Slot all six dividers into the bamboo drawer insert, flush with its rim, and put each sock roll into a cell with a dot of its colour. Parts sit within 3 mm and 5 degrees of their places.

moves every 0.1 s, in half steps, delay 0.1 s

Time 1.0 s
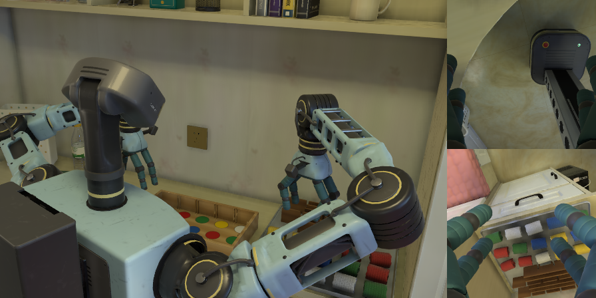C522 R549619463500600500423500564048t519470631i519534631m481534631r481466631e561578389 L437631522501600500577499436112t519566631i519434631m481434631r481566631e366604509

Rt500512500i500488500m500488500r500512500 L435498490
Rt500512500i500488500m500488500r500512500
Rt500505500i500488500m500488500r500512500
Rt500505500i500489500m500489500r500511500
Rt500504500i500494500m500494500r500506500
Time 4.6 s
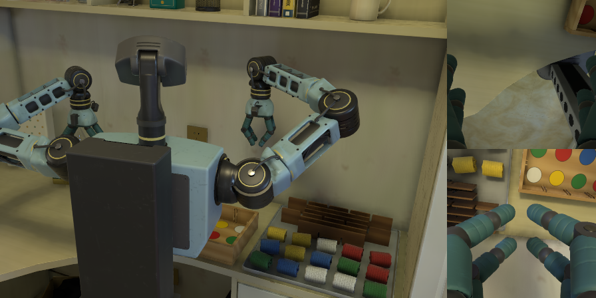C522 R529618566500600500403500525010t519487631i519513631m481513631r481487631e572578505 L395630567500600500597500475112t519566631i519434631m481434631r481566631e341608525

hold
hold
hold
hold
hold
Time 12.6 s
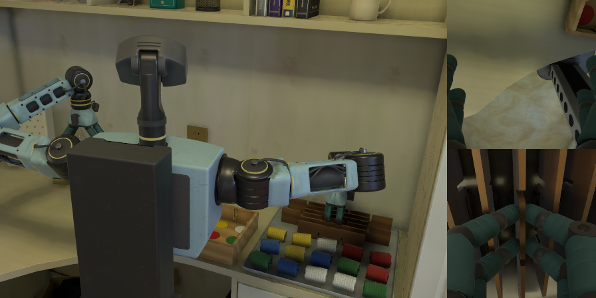C522 R596688570506599513538486591000t519493629i519507630m481508630r481493630e587609490 L395631568500600500597500475112t519566631i519434631m481434631r481566631e341608525

Rr500534474
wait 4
R500496500
hold
hold
hold
R500474498
R498446498
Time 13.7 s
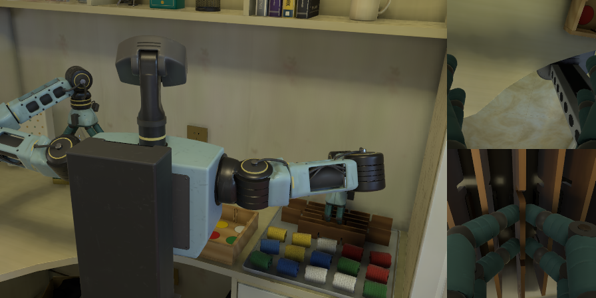C522 R596688570505599513538486591000t519493629i519507630m481508630r481493630e587609490 L395631568500600500597500475112t519566631i519434631m481434631r481566631e341608525

R494410498
R484390499
R446406502e499474492
R404440502e496476506
R372472504498500502500e493478520
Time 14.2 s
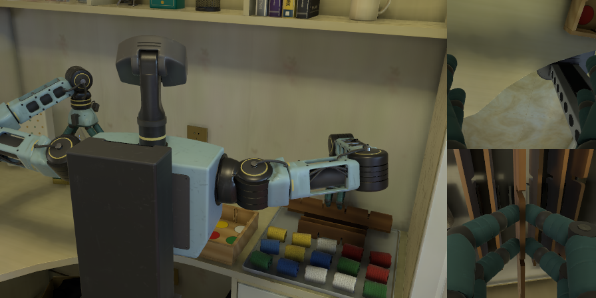C522 R592670570506599513538486591000t519493629i519508630m481508630r481493630e588604487 L395630568500600500597500475112t519566631i519434631m481434631r481566631e341608525

R358488505
R354494506
R354496506
R354496504498500504500
R352496504e474480564
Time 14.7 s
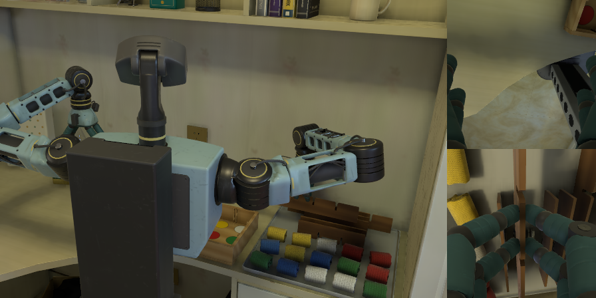C522 R563668572505599513538486591000t519493629i519507630m481508630r481493630e585601495 L395631568500600500597500475112t519566631i519434631m481434631r481566631e341608525

R352498504e467478572
R352498506e459474577
R352498506t500522487i500464472m500464471
R354496506500500504500
R354496504
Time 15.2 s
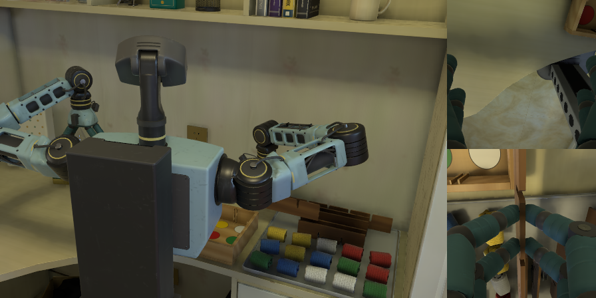C522 R532667574505599512539487591000t519493629i519507630m481507630r481493630e576596511 L395631568500600500597500475112t519566631i519434631m481434631r481566631e341608525

R354498504e429490583
R354498504500498504500e419488581
R354498506e409492580
R356496505498500504500e405492572
R364498505
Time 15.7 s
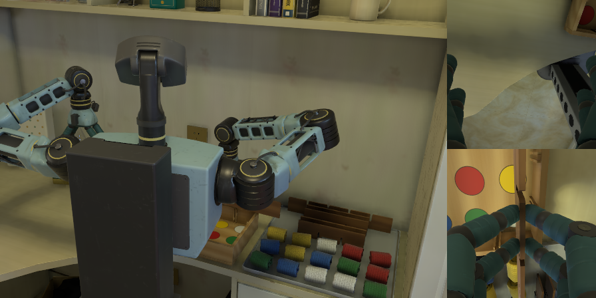C522 R502667575503599512538488592000t519493629i519507630m481507630r481493630e559594528 L395631568500600500597500475112t519566631i519434631m481434631r481566631e341608525

R392502503500500504500
R424510501
R456516499
R478518497
R492514499
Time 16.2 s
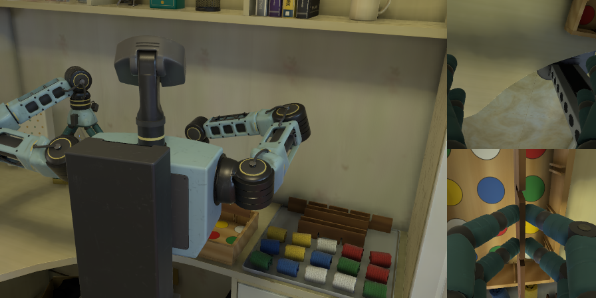C522 R483669576502599511539489592000t519493629i519507630m481507630r481493630e548595535 L395631568500600500597500475112t519566631i519434631m481434631r481566631e341608525

hold
hold
hold
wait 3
R504500496
hold
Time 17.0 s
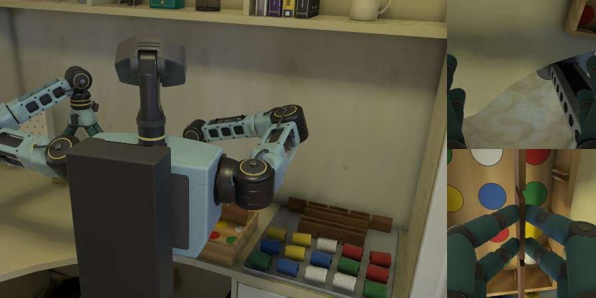C522 R482670576501599511539489592000t519493629i519507630m481507630r481493630e548596535 L395631568500600500597500475112t519566631i519434631m481434631r481566631e341608525

hold
R502498498
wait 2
R500502498
R498506496502500500500t500521488
R498510496
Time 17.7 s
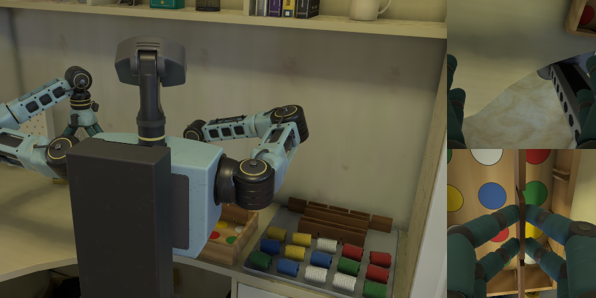C522 R483671576501599511539489592000t519493629i519507630m481507630r481493630e548596535 L395631568500600500597500475112t519566631i519434631m481434631r481566631e341608525

R500514496
R506512496
R510510493
R508508495
R504508498500500496500
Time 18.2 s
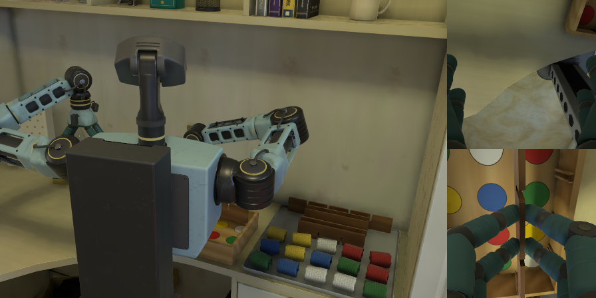C522 R483673576501599512539488592000t519493629i519507630m481507630r481493630e548597535 L395631568500600500597500475112t519566631i519434631m481434631r481566631e341608525

R500512498498500494500
R500516498497500492500
R500524498
R500530498
R500540498e485516509
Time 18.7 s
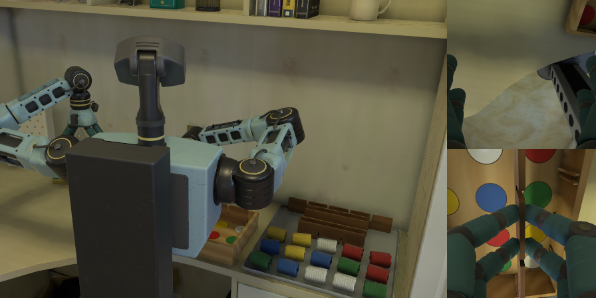C522 R482677576505599511538488592000t519493630i519507630m481507630r481493630e545599537 L395631568500600500597500475112t519566631i519434631m481434631r481566631e341608525

R500548498
R500550498
R500548498
R502532498
hold
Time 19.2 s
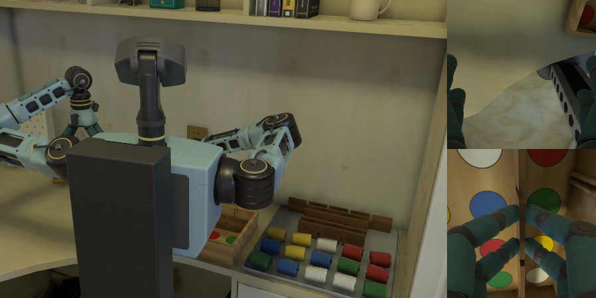C522 R482687576505599511538488592000t519493630i519507630m481507630r481493630e543604538 L395631568500600500597500475112t519566631i519434631m481434631r481566631e341608525

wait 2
Rt500511495i500479488m500479488r500520489
Rt500499500i500499500m500499500r500499500
Rt500498500i500502500m500502500r500498500
Rt500498500i500502500m500502500r500498500
hold
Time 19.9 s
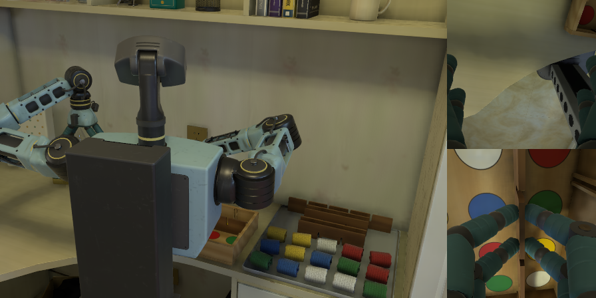C522 R482687576505599511538488592003t519491630i519510631m481510631r481490630e543604538 L395631568500600500597500475112t519566631i519434631m481434631r481566631e341608525

hold
R500486498
R500464498
R518444501
R552436505e546464475
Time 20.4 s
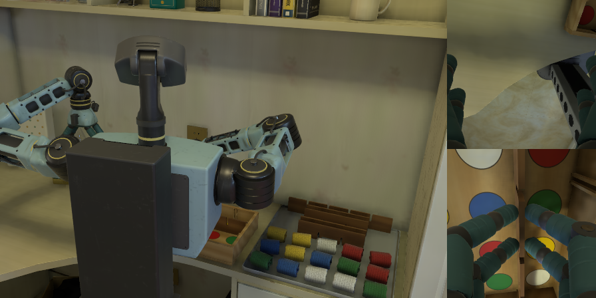C522 R482684576505599511538488592004t519490630i519510631m481510631r481490630e544602538 L395631568500600500597500475112t519566631i519434631m481434631r481566631e341608525

R589446508t500499500i500502500m500502500r500499500e568468464
R619470510t500498500r500498500e583480452
R635490511t500498501r500498501e587494446
R641500513e584502442
R643502515t500499501r500499501e576506441
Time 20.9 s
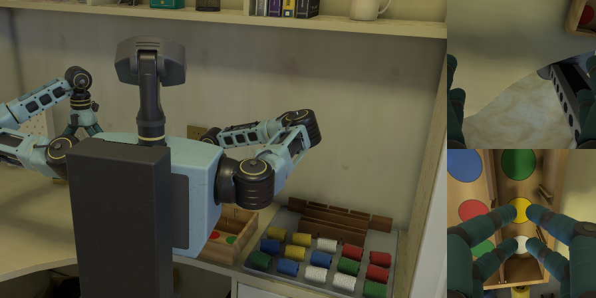C522 R503677578505599511538488592008t519488630i519512631m481512631r481488631e561598528 L395631568500600500597500475112t519566631i519434631m481434631r481566631e341608525

R643504513i500501500m500501500r500499500e570508439
R643504513502500498500e562508440
R643504513
R645504515
R645504515
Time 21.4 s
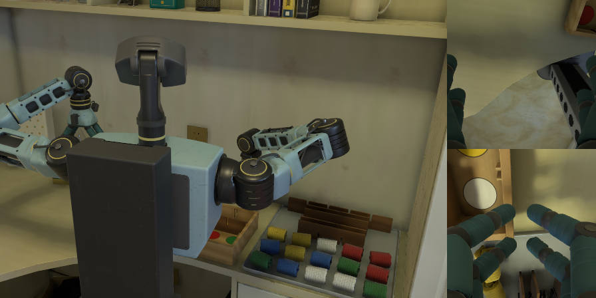C522 R533678582505599512538487592010t519487631i519513631m481513631r481487631e574600515 L395631568500600500597500475112t519566631i519434631m481434631r481566631e341608525

R645504515
R643504513e526510462
R643504513
R643504513
R643504515
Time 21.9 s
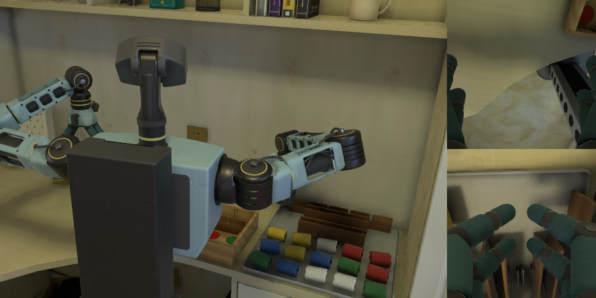C522 R563679585505599511538488592010t519487631i519513631m481513631r481487631e580603507 L395631568500600500597500475112t519566631i519434631m481434631r481566631e341608525

R643504515502500498500
R641504515
R641504515e489516519
R627502512
R605500511
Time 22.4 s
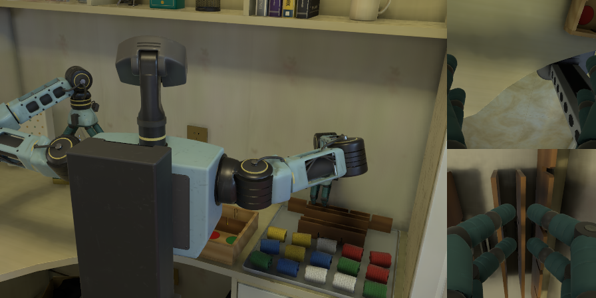C522 R593680588505599512538488592010t519487631i519513631m481513631r481487631e580607508 L395631568500600500597500475112t519566631i519434631m481434631r481566631e341609525

R571500507
R536498504504500498500
hold
R502498500
hold
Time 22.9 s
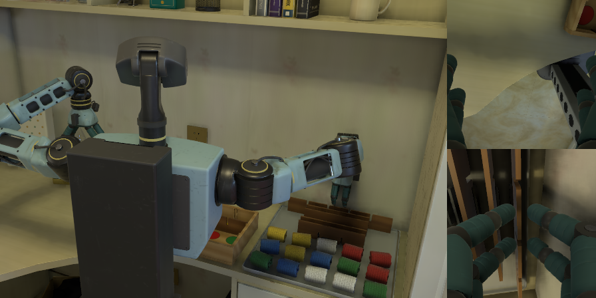C522 R605680589505599513538486592010t519487631i519513631m481513631r481487631e578609511 L395631568500600500597500475112t519566631i519434631m481434631r481566631e341609525

hold
R498516500
R498534500498500500500
R498544500
R498542500
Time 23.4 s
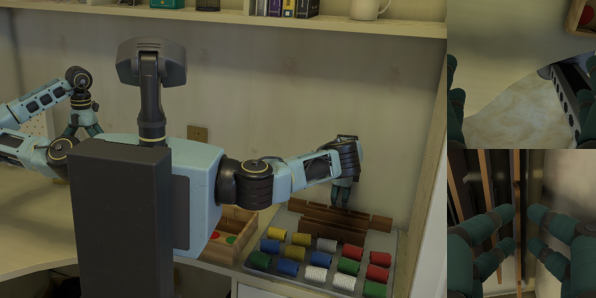C522 R605683590505599513538486592010t519487631i519513631m481513631r481487631e577612512 L395631568500600500597500475112t519566631i519434631m481434631r481566631e341609525

R500528498
R500514498
Ri500500501
Rt500505500i500496500m500496500r500505500
hold
